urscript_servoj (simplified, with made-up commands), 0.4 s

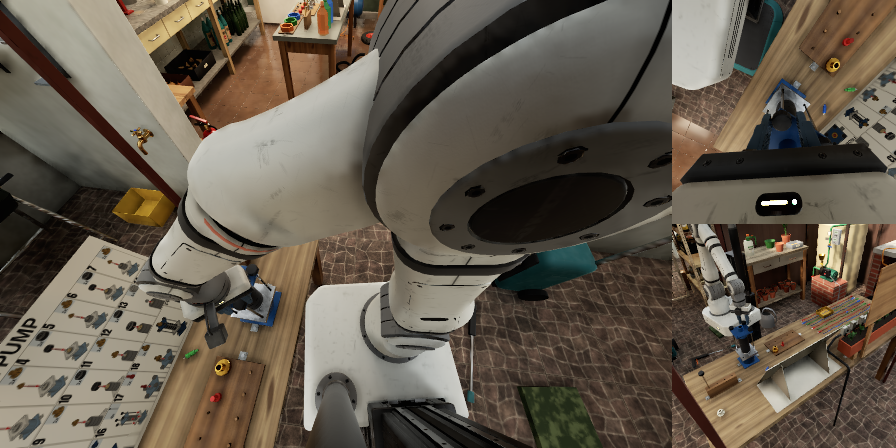R joints -82 6 130 0 43 53, 110 359 268, 0 0 -100, -48 88 0, 35. Torso joints 532. Base. Camera -9 146 788, 52 -3 -85, -5 -100 0
servoj([-1.4318, 0.1112, 2.2774, -0.0019, 0.7518, 0.9278])
rq_move(174)
set_torso([0.532])
set_base([0.000, 0.000, 0.0000])

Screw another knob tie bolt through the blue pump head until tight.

servoj([-1.4316, 0.1097, 2.2755, -0.0031, 0.7588, 0.5106])
set_base([0.000, 0.000, 0.0002])
